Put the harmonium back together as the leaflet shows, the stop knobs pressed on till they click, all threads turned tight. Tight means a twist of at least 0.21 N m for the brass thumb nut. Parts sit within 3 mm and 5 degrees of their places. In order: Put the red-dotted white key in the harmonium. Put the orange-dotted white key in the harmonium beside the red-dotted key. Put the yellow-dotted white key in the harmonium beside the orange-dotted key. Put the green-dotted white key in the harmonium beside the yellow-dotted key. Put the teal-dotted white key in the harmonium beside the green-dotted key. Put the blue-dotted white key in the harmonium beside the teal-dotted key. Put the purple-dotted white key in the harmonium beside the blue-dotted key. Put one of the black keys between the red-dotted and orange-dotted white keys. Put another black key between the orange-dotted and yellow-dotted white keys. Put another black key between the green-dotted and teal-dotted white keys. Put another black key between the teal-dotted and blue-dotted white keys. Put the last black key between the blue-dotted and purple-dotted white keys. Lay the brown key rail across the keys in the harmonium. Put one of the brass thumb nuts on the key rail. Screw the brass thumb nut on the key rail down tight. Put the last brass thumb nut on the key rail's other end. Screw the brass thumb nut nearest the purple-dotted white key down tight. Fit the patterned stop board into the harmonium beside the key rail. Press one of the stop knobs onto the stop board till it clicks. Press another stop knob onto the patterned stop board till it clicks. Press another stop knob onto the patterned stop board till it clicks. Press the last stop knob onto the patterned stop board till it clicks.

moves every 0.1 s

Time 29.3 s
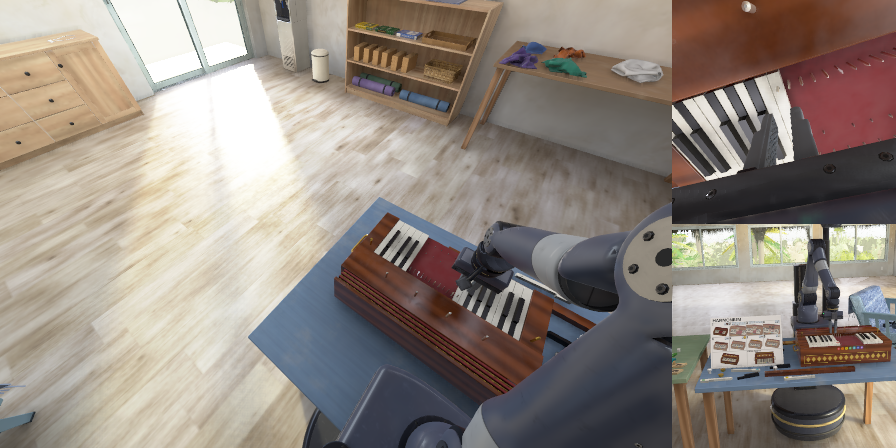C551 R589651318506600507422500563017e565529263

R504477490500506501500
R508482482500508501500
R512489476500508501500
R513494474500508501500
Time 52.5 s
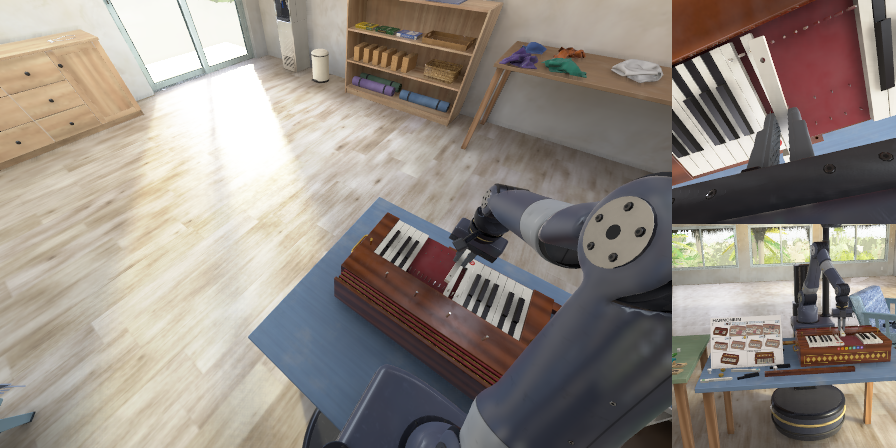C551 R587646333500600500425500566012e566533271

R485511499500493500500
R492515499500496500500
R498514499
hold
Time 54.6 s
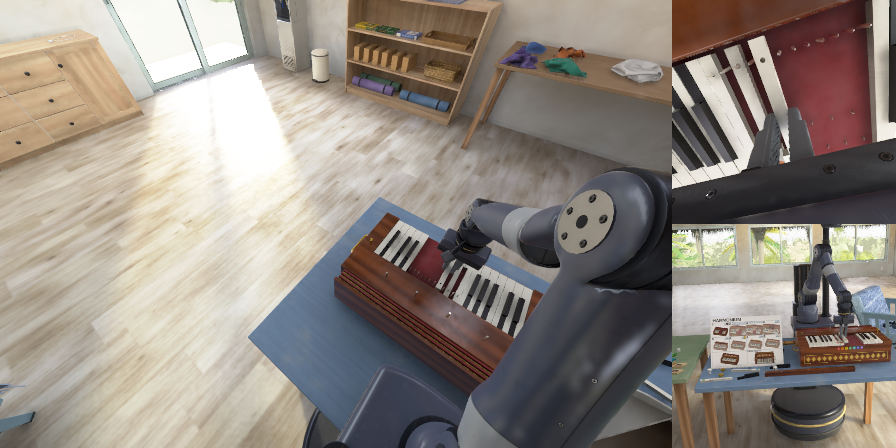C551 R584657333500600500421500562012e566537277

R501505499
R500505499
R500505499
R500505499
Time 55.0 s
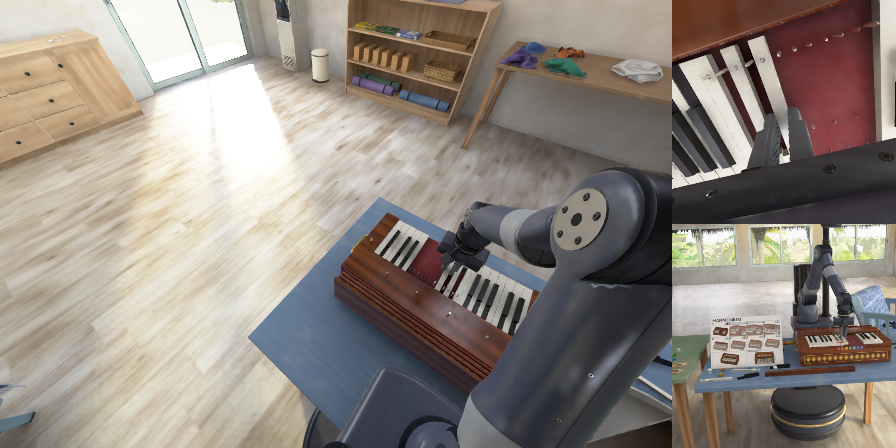C551 R584659333500600500421500562012e567538278

R500505499
R500504499
R500499499
hold
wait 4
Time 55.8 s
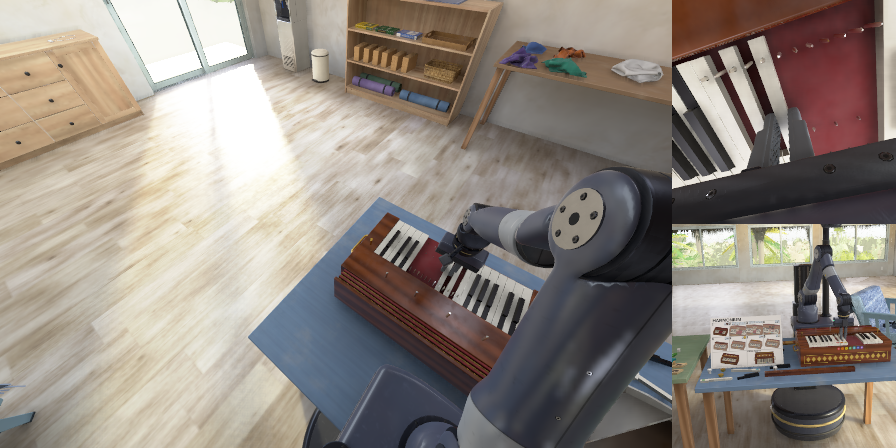C551 R584660333500600500421500562012e567538279

R501499500500500500510
R501499500500500500505
R500500499
hold
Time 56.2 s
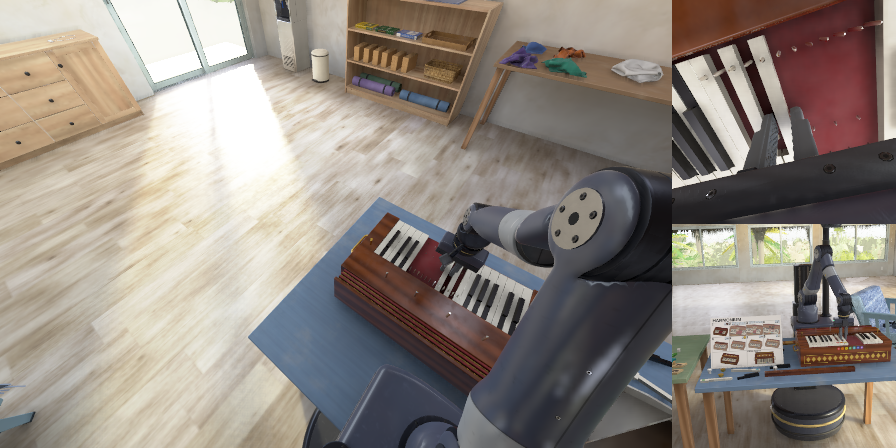C551 R584660333500600500421500562017e567538279

R500498499
R500490499
R501482499
R503475497500502500500
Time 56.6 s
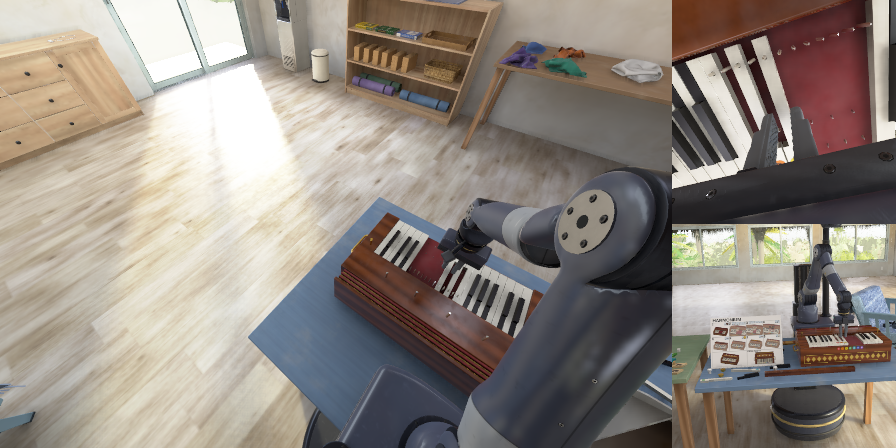C551 R584655333500600500422500562017e566537277

R506473496500505500500
R513479492500508500500
R521486488500510500500
R526492486500510500500
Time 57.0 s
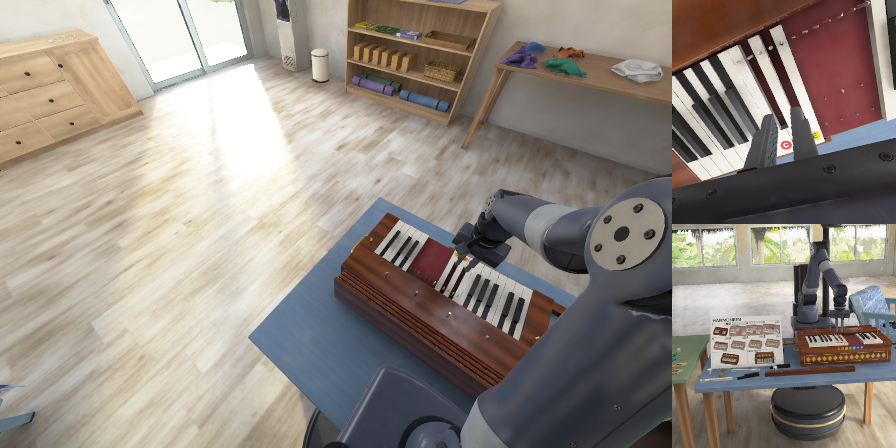C551 R591647330500600500430500571017e567533270

R527496485500509500500
R527498485500509500500
R527498485500509500500
R526499485500509500500
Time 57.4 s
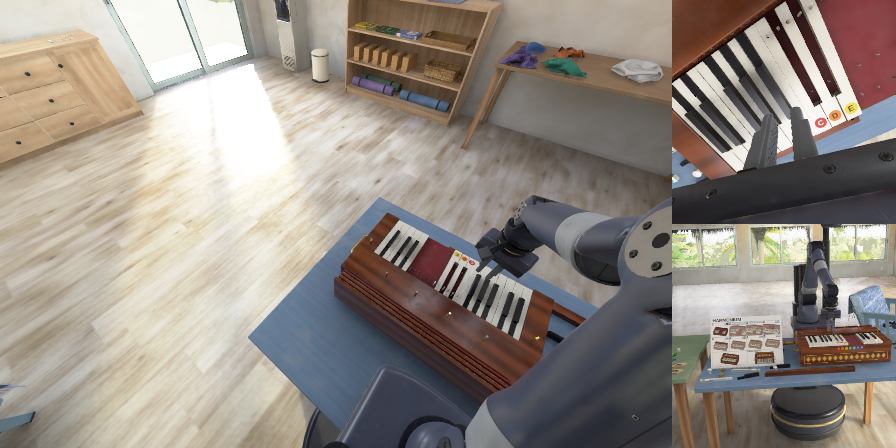C551 R603646324500600500440500580017e571532267

R525499485500509500500
R525500486500508500500
R525500487500508500500
R524500487499508500500
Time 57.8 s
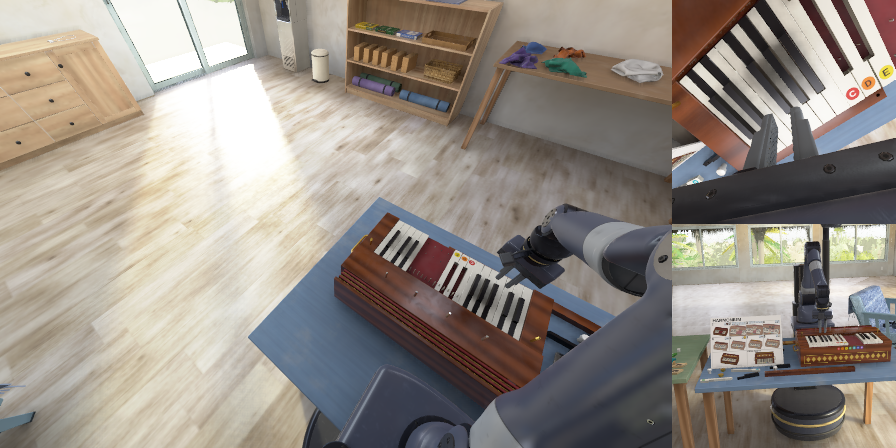C551 R614646318500600500451499587017e576533265

R524500486499508499500
R523501486500508499500
R523502487500508500500
R521504489500508500500
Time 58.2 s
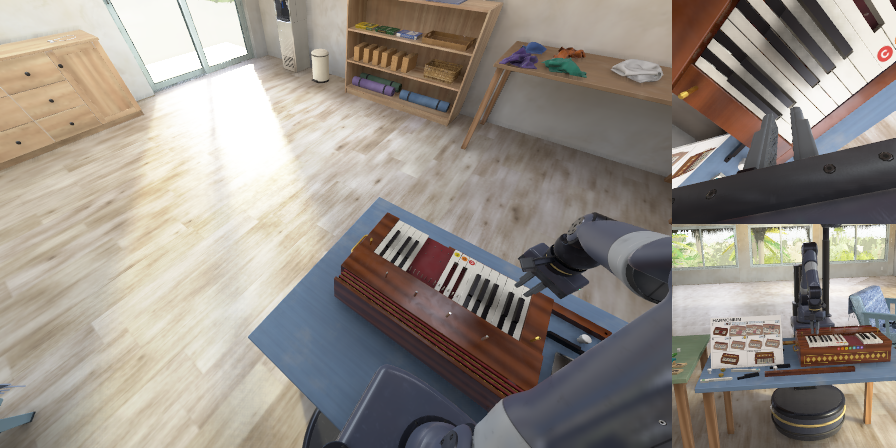C551 R624647313500600500462500592017e580534264

R517505491500507500500
R509504494
hold
R499500499500501499500
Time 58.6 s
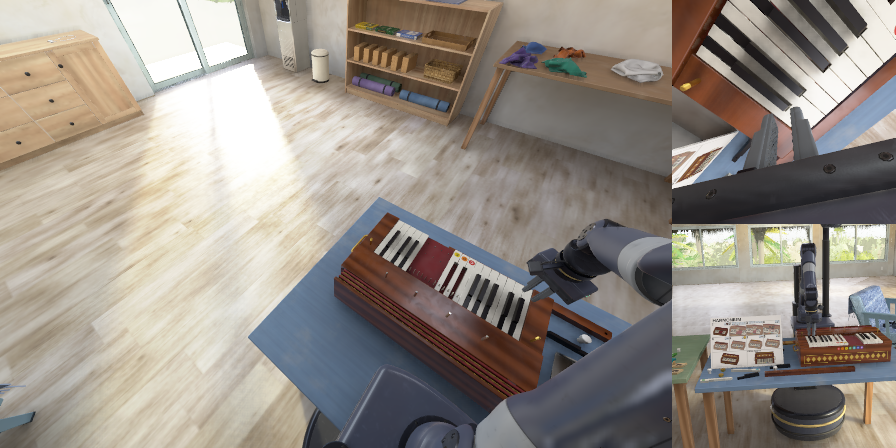C551 R627649311500600500466500594017e583535264

hold
R500499500
hold
B500494503
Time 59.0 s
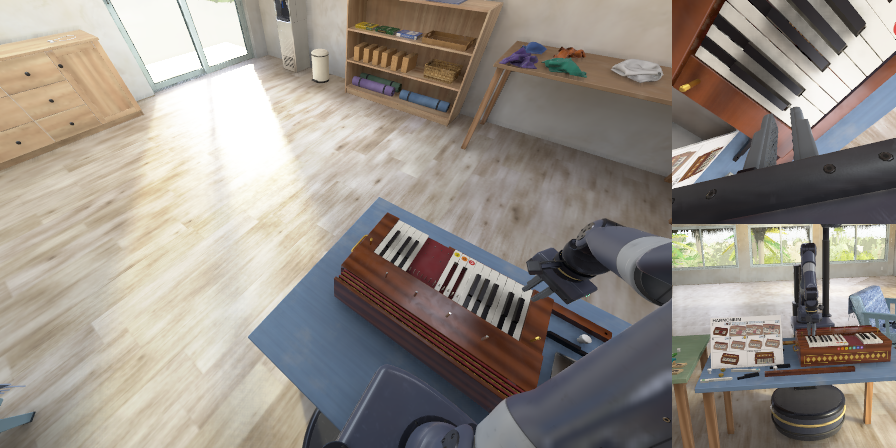C551 R627648311500600500467500594017e583535264

B500483508
B500469514
B501458520
B501449524
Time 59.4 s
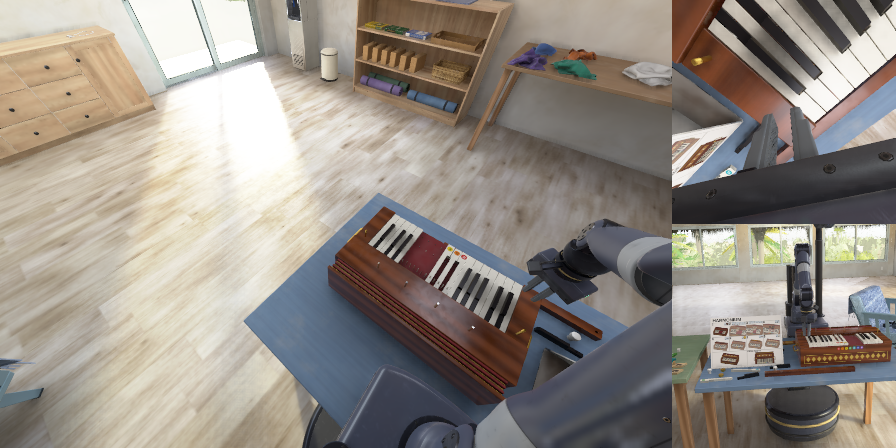C551 R627648311500600500467500594017e582535265

B502442527
B502439529
B502438530
B501440529
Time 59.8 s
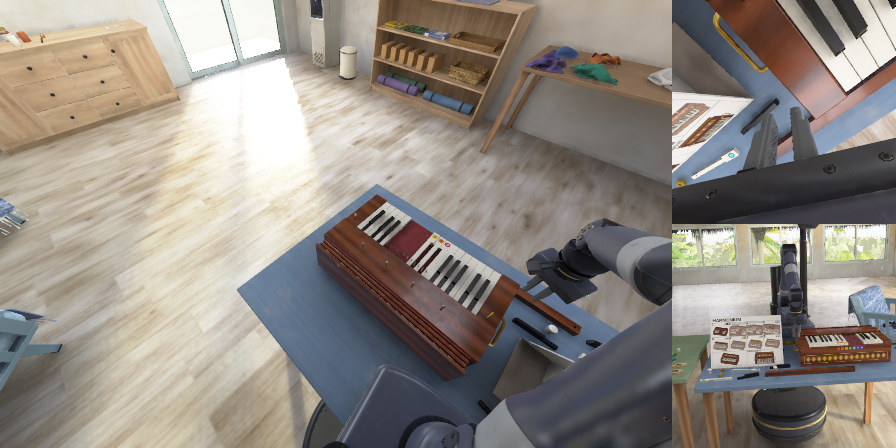C551 R627648311500600500467500594017e581535265

B501446526
B501454521
B501466516
B500478511
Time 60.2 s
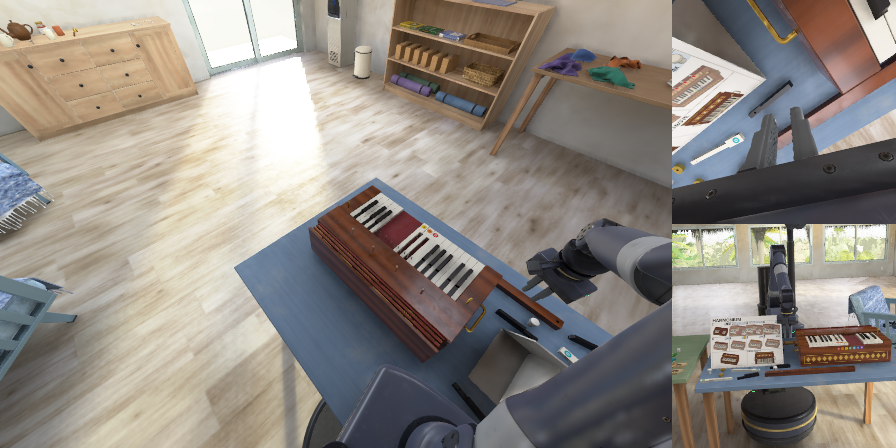C551 R627649311500600500467500594017e582535265

hold
hold
hold
hold
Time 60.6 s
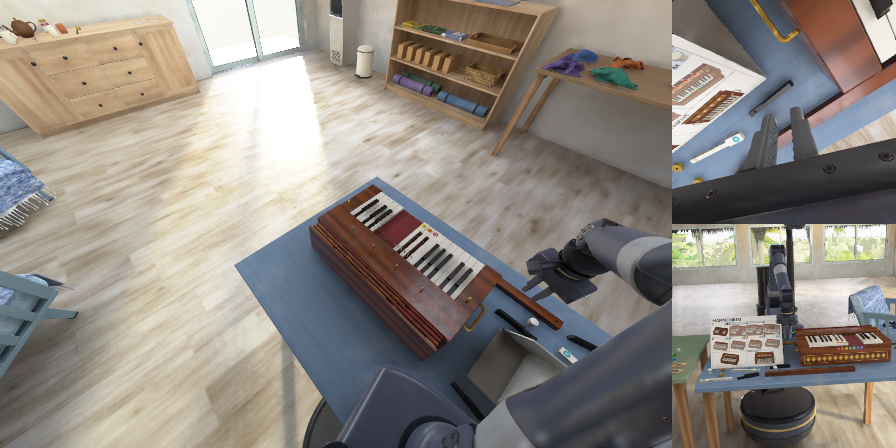C551 R627648311500600500467500594017e583535264

hold
hold
hold
R501491499500501500511
R503484497500502500500
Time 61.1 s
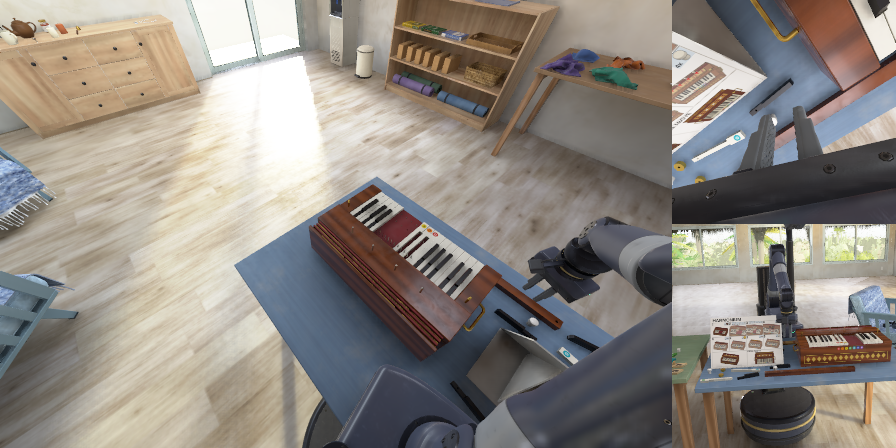C551 R627646311500600500468500595026e582534263

R510486493500504500500
R518493489500506500500
R522497488500507500500
R522498488500507500500
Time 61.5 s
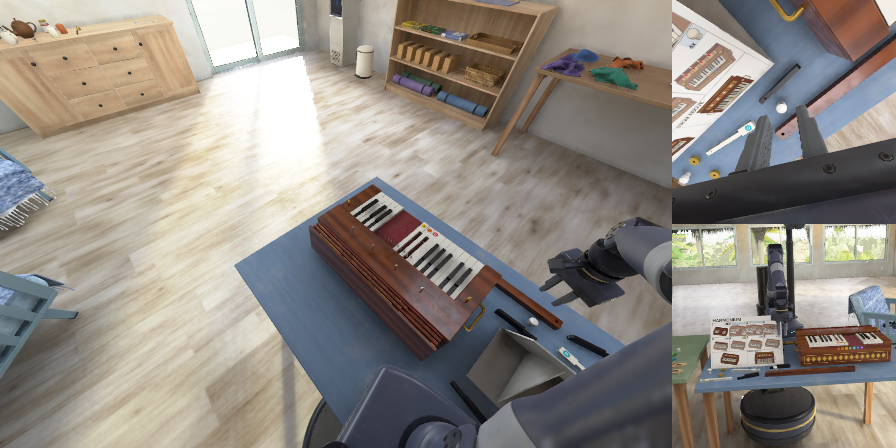C551 R635643307500600500476500597028e584534261

R521498488500506500500
R522499487500506500500
R522500487500506500500
R522499488500507499500
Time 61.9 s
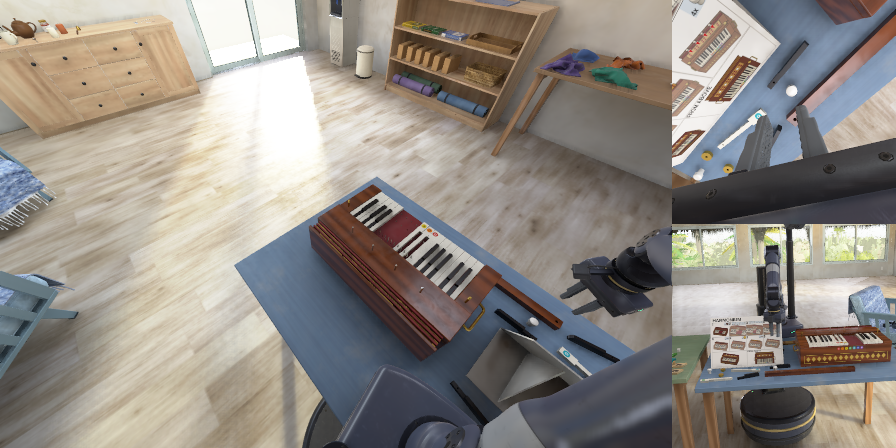C551 R645643302500600500485500599028e589536259

R523499487500507499500
R527499485500507500500
R535500481500510500500
R543500476500513500500
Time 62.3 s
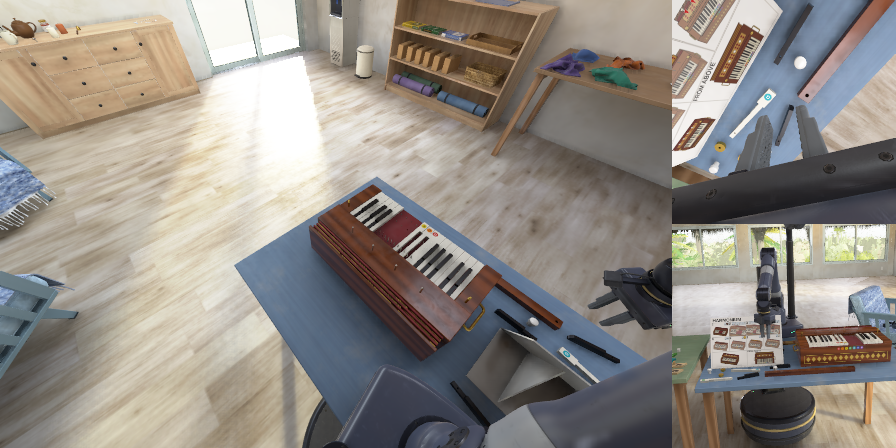C551 R658643295500600500499500600028e596539258

R549499473500514500500
R552499471500514500500
R553500471500515499500
R552502471500516499500
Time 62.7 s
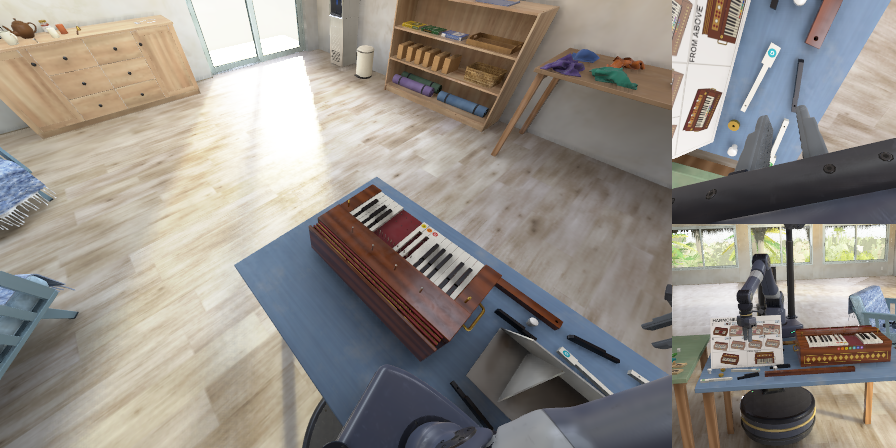C551 R681643283500600500521500598028e608547254

R551508472500517499500
R549515473500517500500
R545524476500518500500
R540532478500520499500
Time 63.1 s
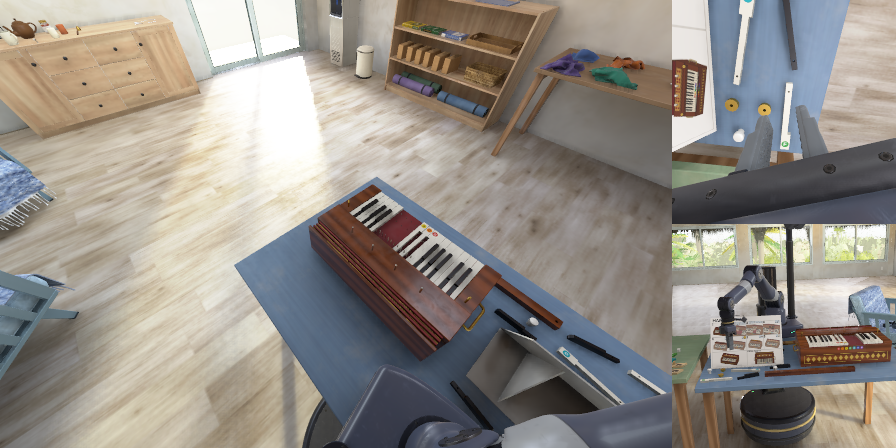C551 R701651272499600500547500588028e623562251

R533539482500519499500
R526541486500518499500
R519536490500515499500
R514528492500511499500
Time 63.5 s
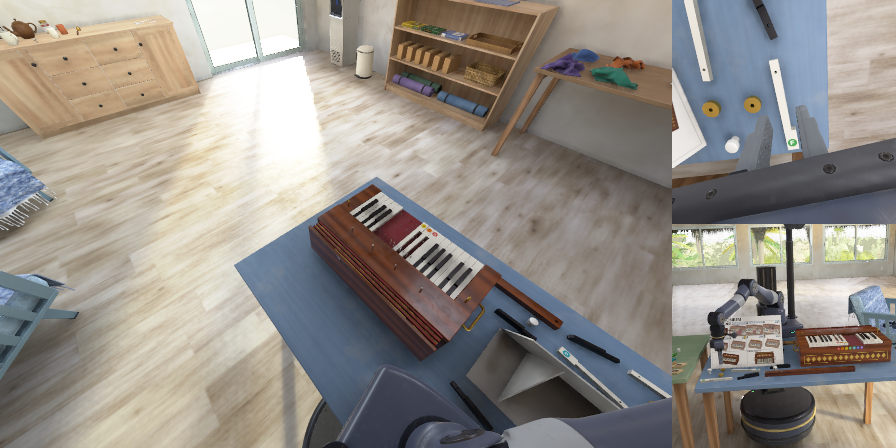C551 R712668266499600500567500574028e634580248

R509520495500507499500
R506516497500505499500
R503508498
R500502499500501500500
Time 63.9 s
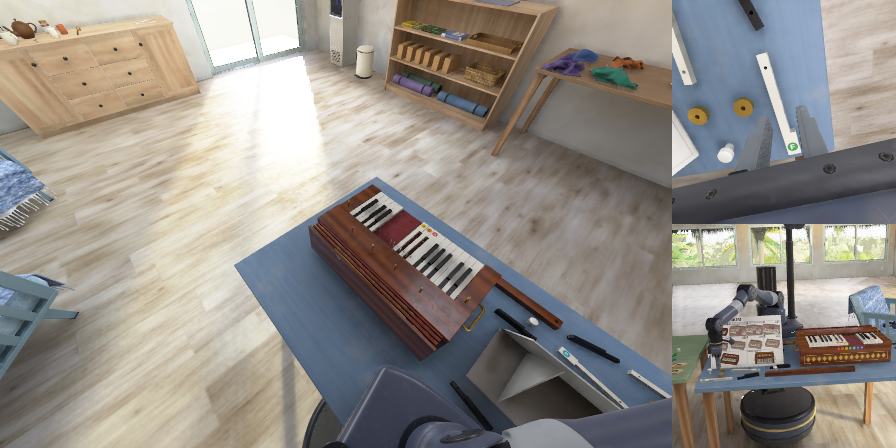C551 R715674265500600500571500570028e636587248

hold
hold
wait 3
R498498501
hold
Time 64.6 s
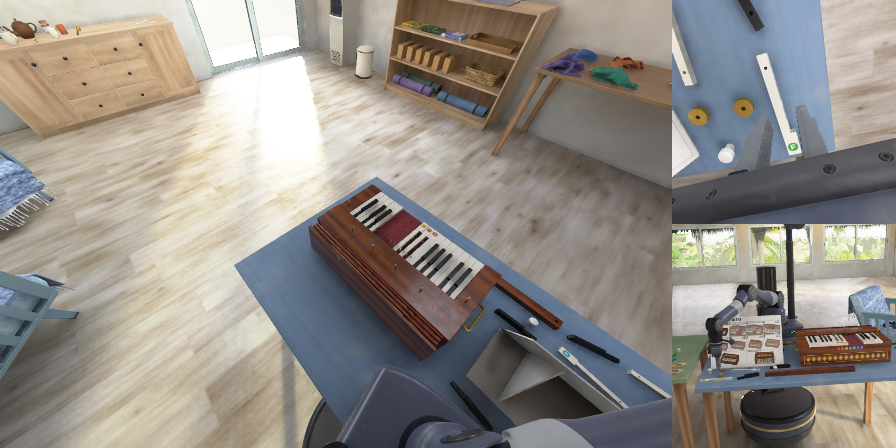C551 R715674265500600500572500570028e636587248

hold
hold
R499506496
R500513493500501500500
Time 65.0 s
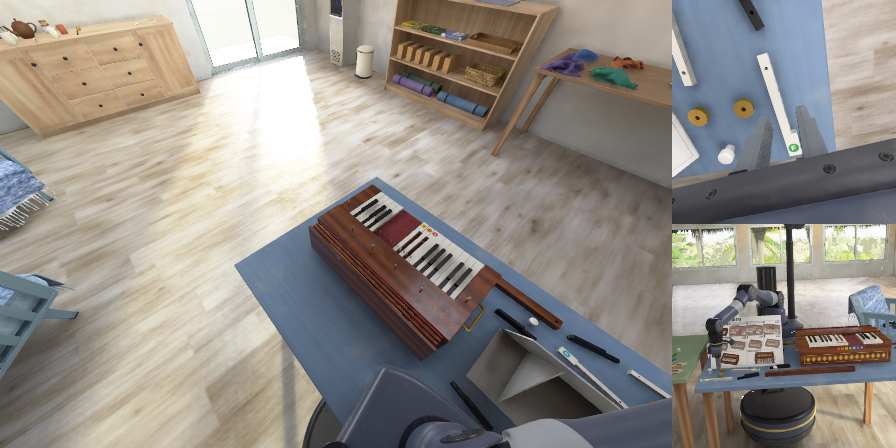C551 R714675264500600500572500570028e636587248

R500520489500502500500
R501522488500502499500
R500523490
R500522494
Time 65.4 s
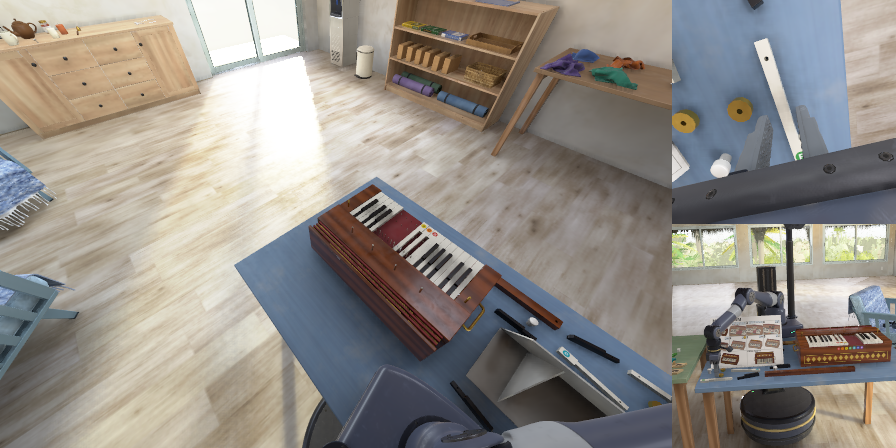C551 R715685260500600500573500568028e638592246

R500517498500501500500
R499513499
R499506500
R499502500
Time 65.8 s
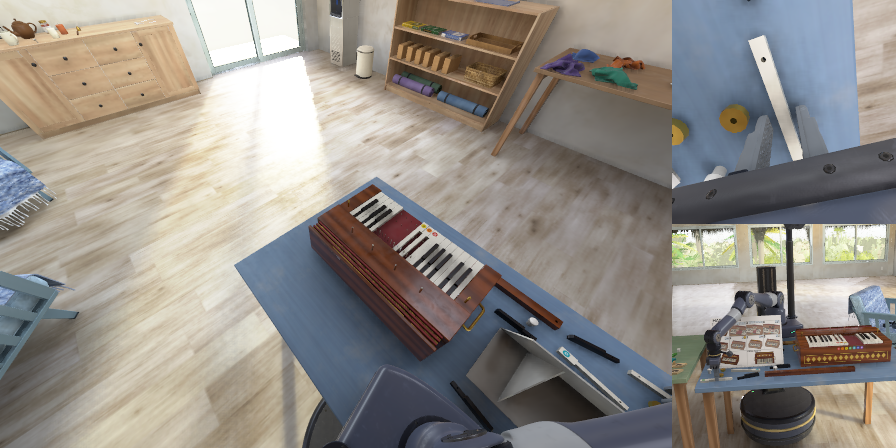C551 R715690260500600500574500567028e639596246

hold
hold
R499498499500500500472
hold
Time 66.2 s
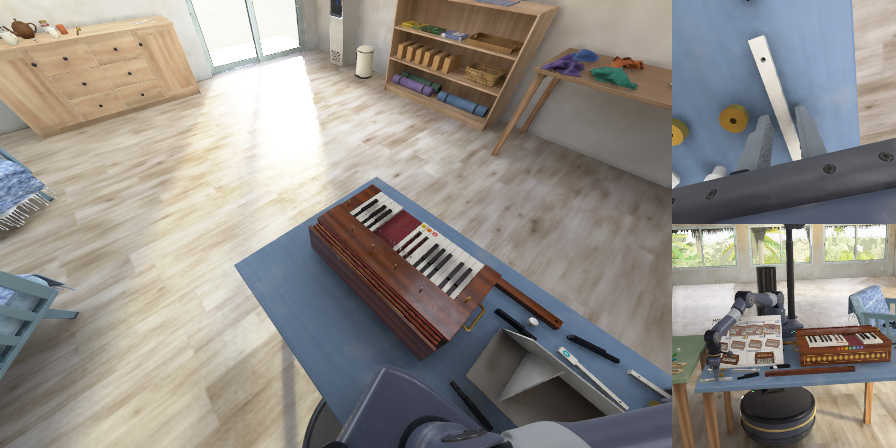C551 R715690260500600500574500567022e639597246

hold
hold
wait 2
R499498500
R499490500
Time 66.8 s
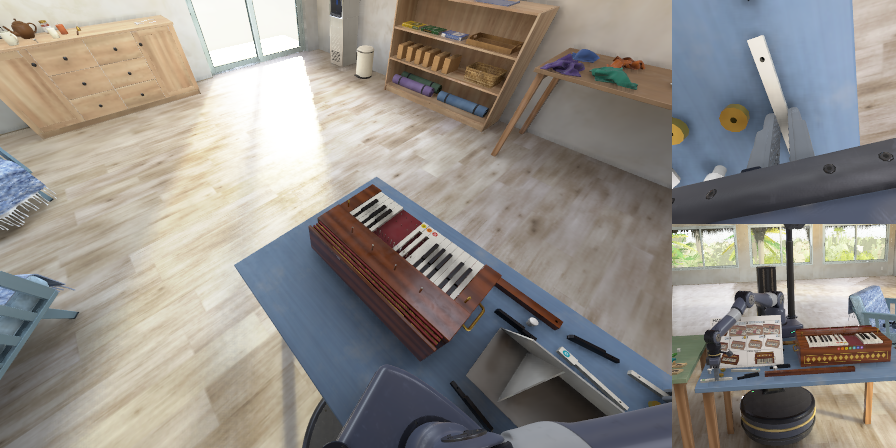C551 R715690260500600500574500567012e639596246

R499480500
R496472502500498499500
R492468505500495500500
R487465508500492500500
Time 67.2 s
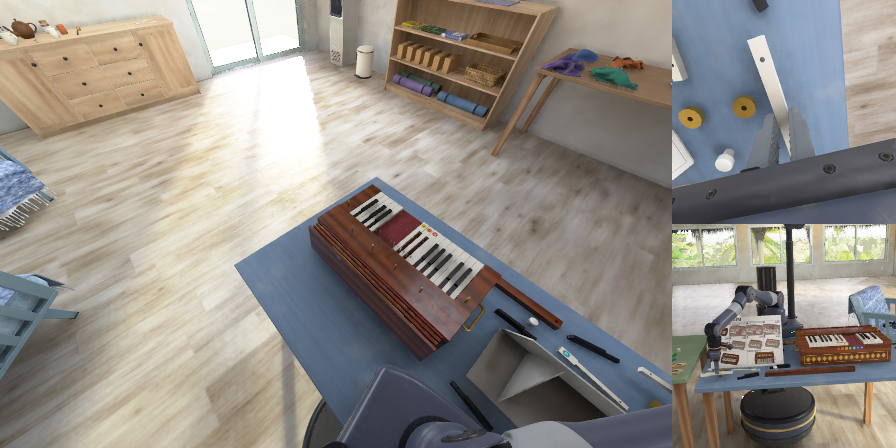C551 R714680261500600500572500570013e637587246

R482462511500490500500
R477455515500487500500
R472450518500484501500
R466452522500483501500
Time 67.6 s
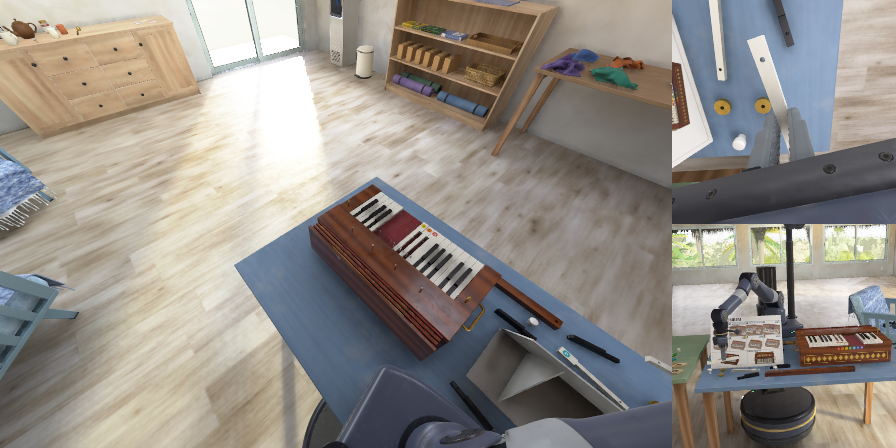C551 R704661267501600500557500582012e628569248

R461458525500483500500
R456467529500484500500
R451475532500484501500
R449486534500486501500
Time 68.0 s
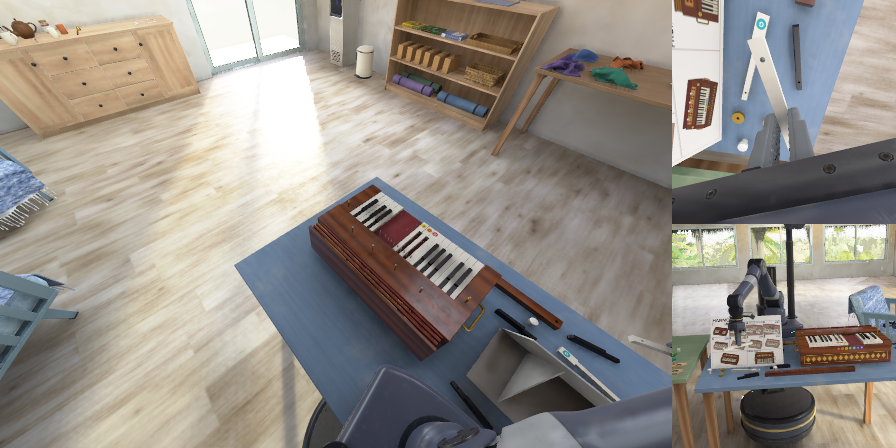C551 R686646279501600500535500594012e614551253

R448494536500487500500
R447499536500487500500
R447499535500488501500
R447499536501488501500
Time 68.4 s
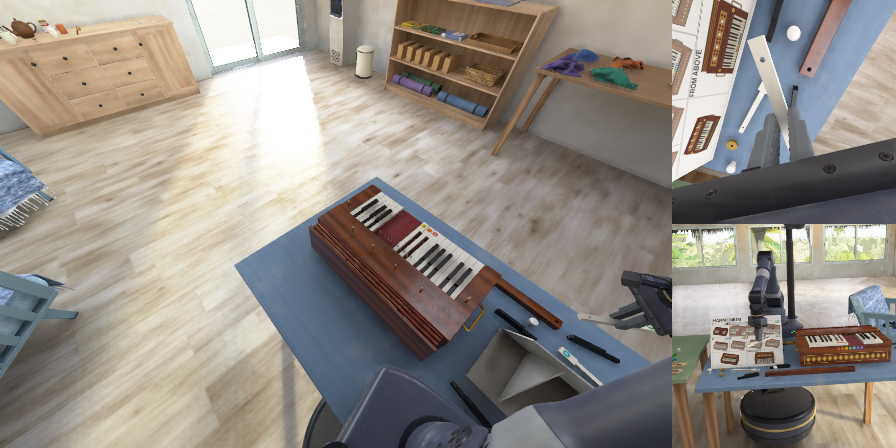C551 R663645295501600500516500599012e600542258

R448500536501488500500
R447500536500488500500
R447499535500488500500
R447499535500487501500
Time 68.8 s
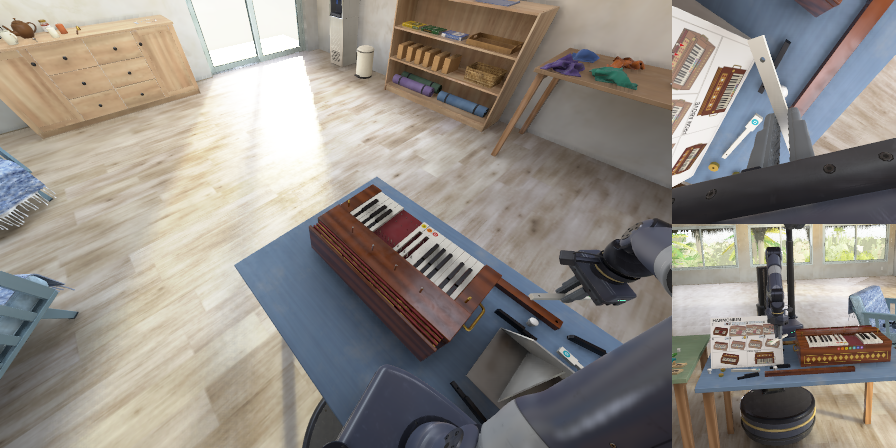C551 R641645310501600500498500600012e589537264

R448499536500487501500
R448500536500488500500
R449500535501488500500
R447499535501488500500
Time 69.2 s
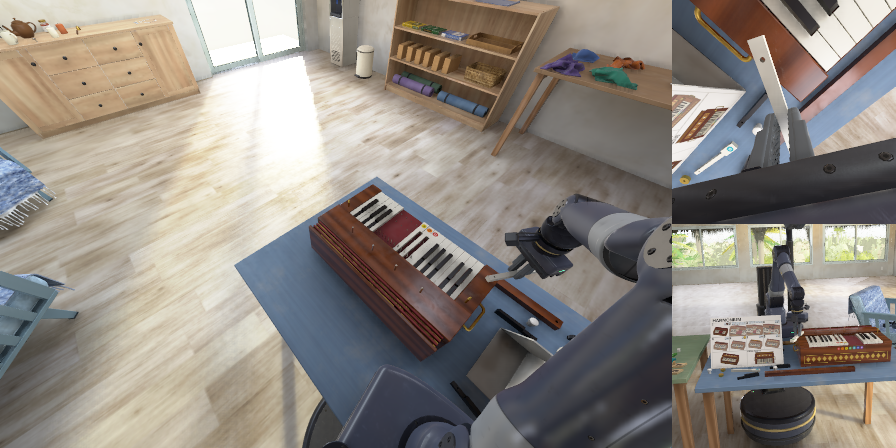C551 R618645326501600500479500598012e579536270

R448499535500488501500
R448499535500488501500
R449500535500488501500
R451499534501488500500
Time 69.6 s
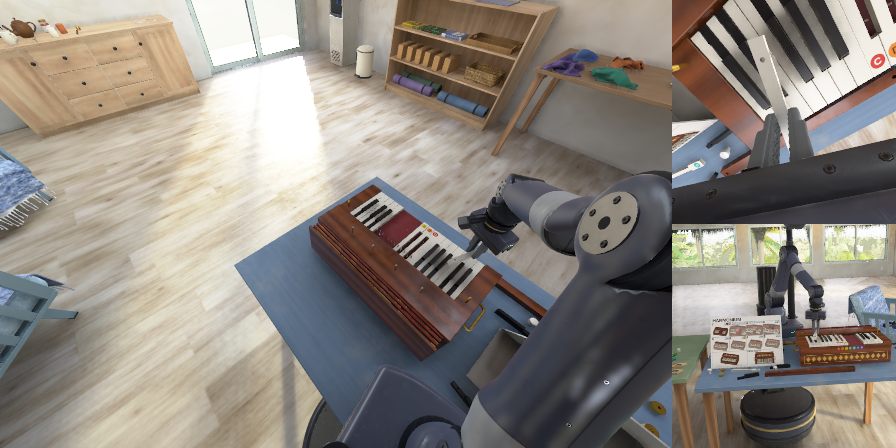C551 R596645341501600500462501592012e570537277

R454500531501489500500
R461499525500491500500
R470499519500493501500
R476499516501494501500
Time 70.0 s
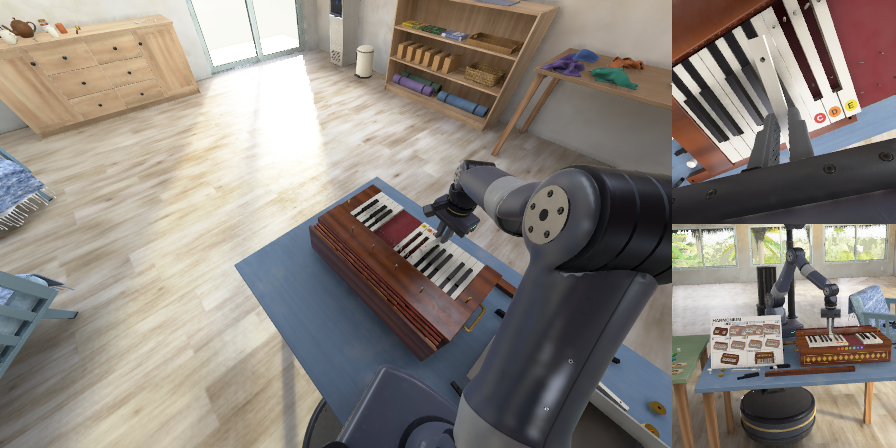C551 R578645353501600500449501586012e563540283

R479500514501495500500
R479500514500495500500
R479499514500495500500
R480500513500495500500
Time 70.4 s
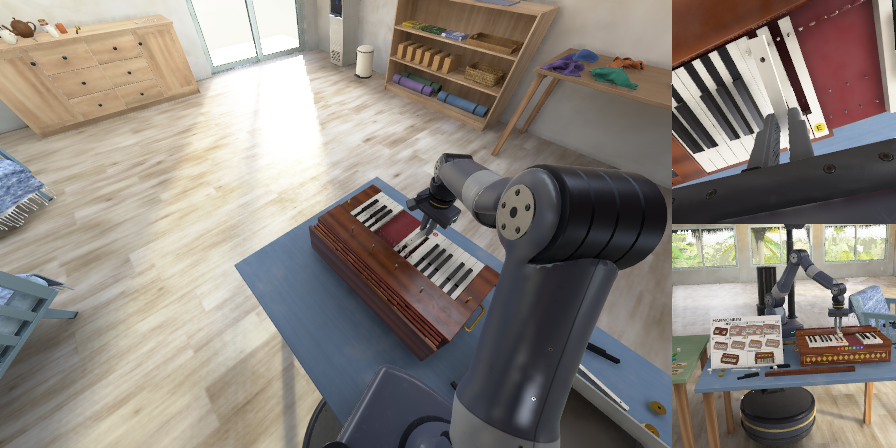C551 R569645360501600500442501582012e559543287

R480501513500495500500
R482504512501495501500
R485509510501495501500
R491514506500496500500
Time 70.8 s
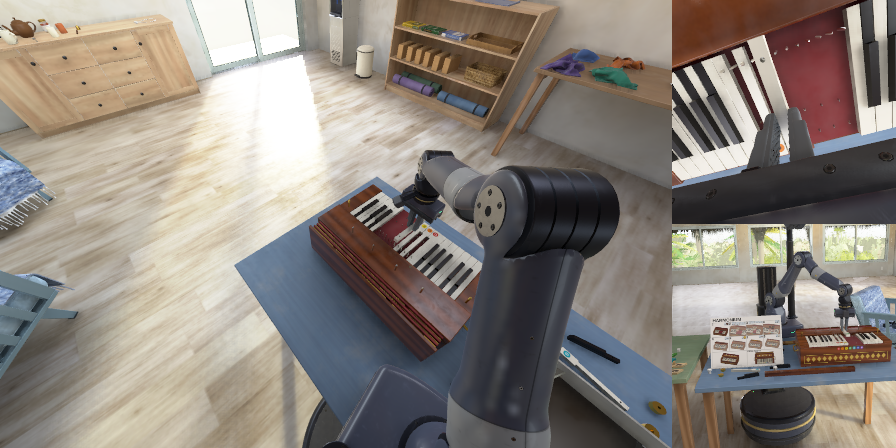C551 R561648365501600500436500577012e556546291

R496516502
R500509499
R500502498
hold
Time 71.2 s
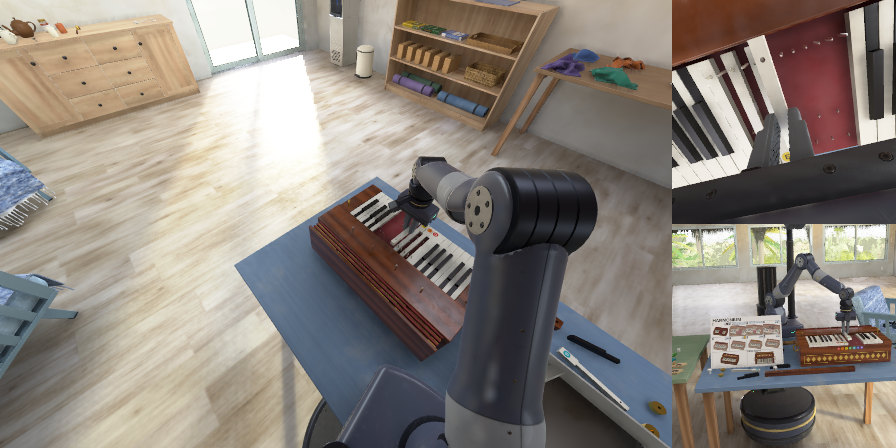C551 R560652366501600500435501576012e555549294

R500499499
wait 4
R501499498
R502499498
hold
hold
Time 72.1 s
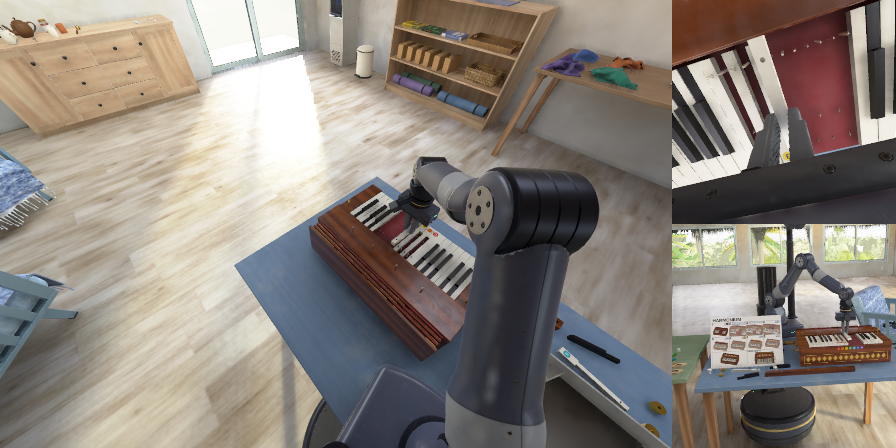C551 R560652366501600500435501576012e555549293

hold
R500501499
R500503500
R500504501500501501500
R500504502
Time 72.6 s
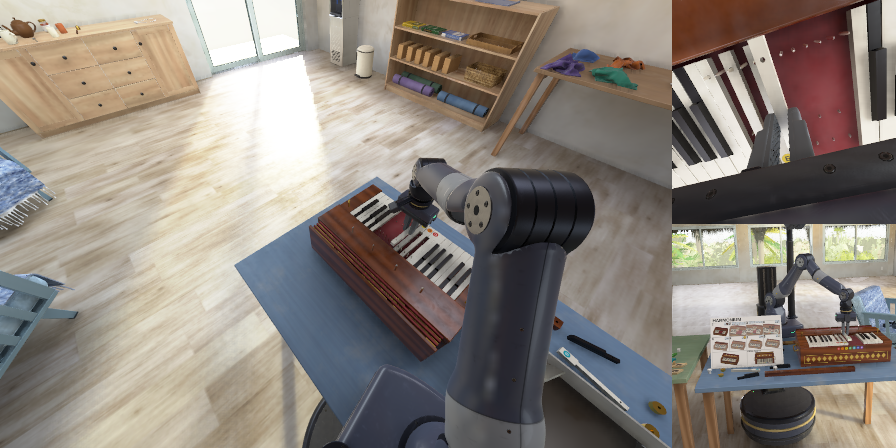C551 R560654366501600500436501576012e556549294

R501504500
R500504499
R500504499
R500504499
